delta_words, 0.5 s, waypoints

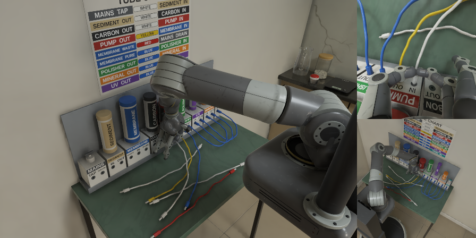R -18 782 998, 6 98 18, -68 18 -71, 0, tips 0 -12 159, 30 95 176, 0 8 161, -30 105 172. Base. Camera 1715, 0 55 84, 100 0 0

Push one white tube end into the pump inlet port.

R left 13 up 4 away 13 tipaway 1 ccw 3 tipleft 2t500518488i500500500m500474481r500503498
